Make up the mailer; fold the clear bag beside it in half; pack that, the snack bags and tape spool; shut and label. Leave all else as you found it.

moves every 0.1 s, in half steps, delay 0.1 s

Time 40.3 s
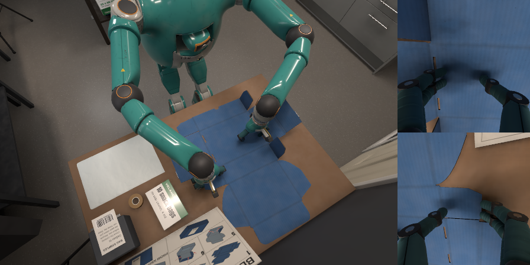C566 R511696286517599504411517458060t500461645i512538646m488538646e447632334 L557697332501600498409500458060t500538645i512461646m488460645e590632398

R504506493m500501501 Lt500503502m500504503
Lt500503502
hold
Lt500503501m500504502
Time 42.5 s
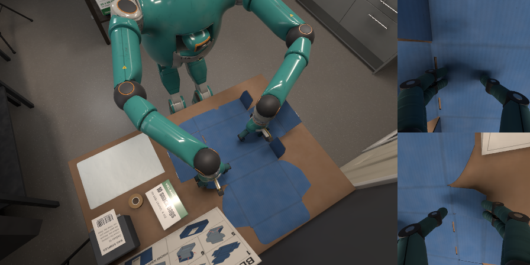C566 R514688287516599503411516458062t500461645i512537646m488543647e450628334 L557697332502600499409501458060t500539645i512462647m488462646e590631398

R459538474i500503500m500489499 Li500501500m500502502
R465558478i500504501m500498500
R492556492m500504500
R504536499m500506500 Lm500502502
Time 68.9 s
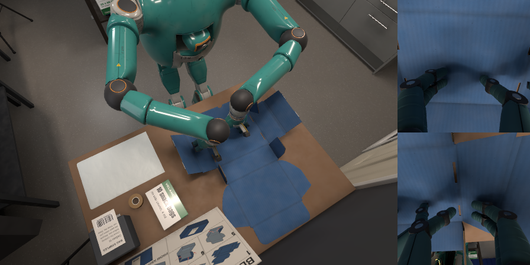C566 R508690318491598518409499458027t500477645i512522646m488522647e444626333 L537697335503600496409501458060t500538646i512462647m488461646e583632393

R530490427478500490500
R529494433482500491500
R526496441486500492500
R523498444489500495500 Lt500505500
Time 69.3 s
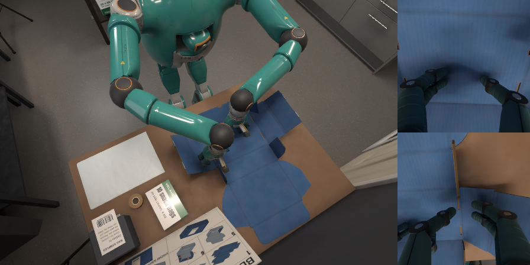C566 R514687303498600503409500458027t500477645i512522646m488522647e448624334 L537697335503600496409501458060t500539646i512462647m488461646e583632393

R525500447489500495500 Lm500503502
R525500447489500495500
R521502454491500495500
R514504471 Lt500505501
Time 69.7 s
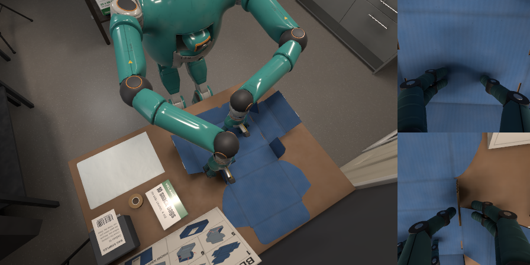C566 R519686292502600495409500458027t500477645i512522646m488522647e455625335 L537697335503600496409501458060t500539645i512462647m488462646e583632393

R506504487498500499500
R501502496 Lm500503503
hold
hold
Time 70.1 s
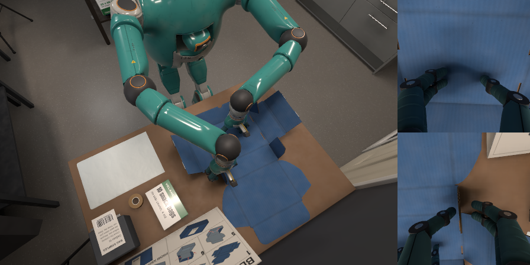C566 R520686290503600494409500458027t500477645i512522646m488522647e458625336 L537697335503600496409501458060t500539645i512462647m488462646e583632393

R501504496500500500500
hold
Lt500504502
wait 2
R503508497
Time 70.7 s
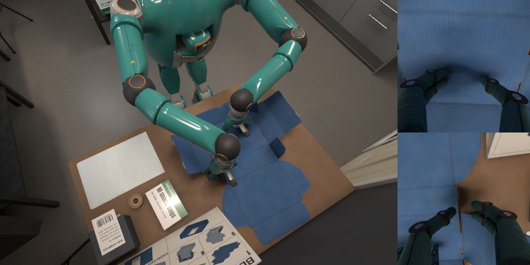C566 R520686290503600493409500458027t500477645i512522646m488522647e457625335 L537697335503600496409501458060t500538646i512462647m488461646e583632393

Lt500505501
hold
hold
Rt500504500i500496500m500495500
hold
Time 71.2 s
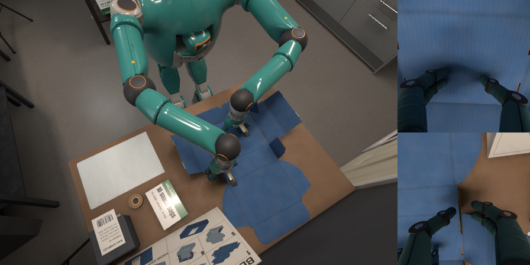C566 R520686290503600493409500458027t500477645i512522646m488522647e457625335 L537697335502600496409501458060t500538646i512462647m488461647e583632393

Ri500496500m500495500
Rt500504501i500496500m500495500
Ri500496500m500495500 Lm500504503
Rt500504500i500496500m500495500 Lt500506500
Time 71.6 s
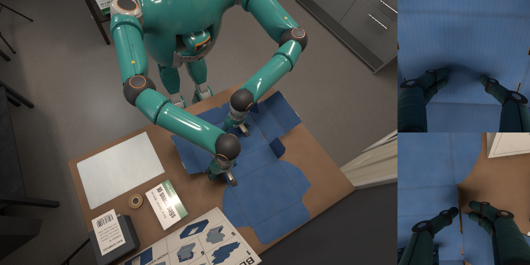C566 R520686290503600493409500458017t500482645i512517646m488515647e457625335 L537697335502600496409501458060t500538646i512462647m488461646e583632393

Rt500505500i500496500m500495500
Rt500505500i500496500m500495500 Lt500505500m500504502
Rt500505500i500496500m500495500
R503504497t500505500i500495500m500495500
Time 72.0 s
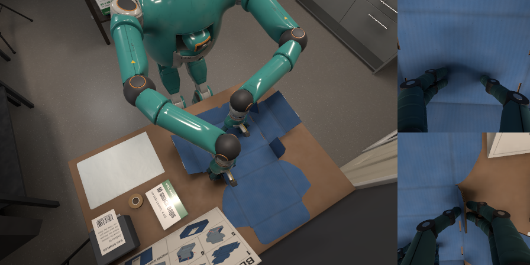C566 R520686290503600493409500458006t500488646i512512646m488510647e457625335 L537697335503600496409501458060t500539645i512462647m488462646e583632393

Rt500505500i500495500m500495500
Rt500501500i500495500m500499500
Ri500495500
Rt500505498i500498499m500495498
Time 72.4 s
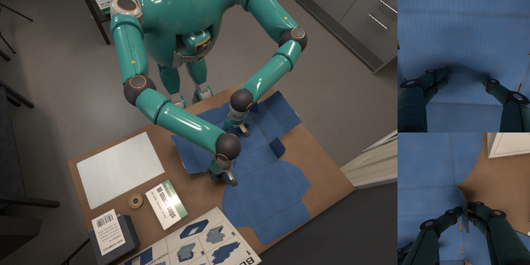C566 R520686290503600493409500458001t500490646i512508647m488508648e457625336 L537697335503600496409501458060t500539645i512462647m488462646e583632393

Rt500511495i500495497m500491496
Rt500516492i500492495m500488494
Ri500491496 Lm500503503
Ri500491496m500488495 Lt500504502
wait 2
Lt500504501
hold
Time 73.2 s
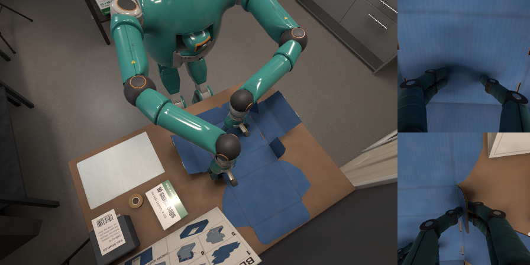C566 R520686290503600493409500458000t500492645i512507646m488507647e457625336 L537697335503600496409501458060t500538646i512462647m488461647e583632393

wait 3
Lm500504502
R500502500498500499500
R494498515494500498500 Lt500505500
R487494532491500495500
